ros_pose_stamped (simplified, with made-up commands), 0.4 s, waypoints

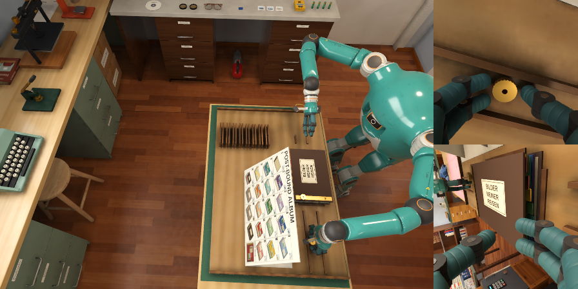R 476 3 913, 20 84 -51, -14 -49 -86, 20, tips 0 -19 145, 12 18 147, -12 18 146. L 615 463 826, 0 0 -100, -1 -100 0, 30, tips 0 24 145, 12 -23 146, -12 -23 146. Base. Camera 1051 547 2002, -10 -47 -88, -98 21 0
right_pose: {position: {x: 0.4757, y: 0.0030, z: 0.9129}, orientation: {x: -0.862, y: 0.108, z: -0.052, w: 0.493}}
right_gripper: {position: 0.0199}
right_thumb: {thumb_x: 0.0000, thumb_y: -0.0190, thumb_z: 0.1450}
right_index: {index_x: 0.0115, index_y: 0.0181, index_z: 0.1467}
right_middle: {middle_x: -0.0115, middle_y: 0.0178, middle_z: 0.1464}
left_pose: {position: {x: 0.6152, y: 0.4627, z: 0.8265}, orientation: {x: 1.000, y: -0.003, z: 0.001, w: 0.002}}
left_gripper: {position: 0.0299}
left_thumb: {thumb_x: 0.0000, thumb_y: 0.0240, thumb_z: 0.1454}
left_index: {index_x: 0.0115, index_y: -0.0231, index_z: 0.1462}
left_middle: {middle_x: -0.0115, middle_y: -0.0229, middle_z: 0.1463}
base: {forward: 0.0000, left: 0.0000, turn_left: 0.000}

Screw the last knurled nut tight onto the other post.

right_pose: {position: {x: 0.4758, y: 0.0031, z: 0.9129}, orientation: {x: -0.862, y: 0.109, z: -0.052, w: 0.493}}
right_gripper: {position: 0.0200}
right_thumb: {thumb_x: 0.0000, thumb_y: -0.0184, thumb_z: 0.1450}
right_index: {index_x: 0.0115, index_y: 0.0182, index_z: 0.1467}
right_middle: {middle_x: -0.0115, middle_y: 0.0179, middle_z: 0.1463}
left_pose: {position: {x: 0.6152, y: 0.4627, z: 0.8245}, orientation: {x: 1.000, y: -0.003, z: 0.000, w: 0.002}}
left_gripper: {position: 0.0187}
left_thumb: {thumb_x: 0.0000, thumb_y: 0.0167, thumb_z: 0.1454}
left_index: {index_x: 0.0115, index_y: -0.0173, index_z: 0.1462}
left_middle: {middle_x: -0.0115, middle_y: -0.0175, middle_z: 0.1463}
base: {forward: -0.0001, left: -0.0002, turn_left: 0.000}
